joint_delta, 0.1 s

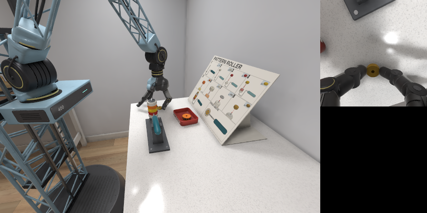R joints 15 36 37 121 -38 35 -115, 588 146 24, 0 0 -100, -96 27 0, 23, tips 0 -26 176, 30 118 163, 0 21 178, -30 118 163. Torso joints 545. Base. Camera 649 -580 404, -7 88 -47, 100 5 -6

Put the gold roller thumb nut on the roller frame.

R501500502499502502498484t500511496i500494504m500484493r500494505
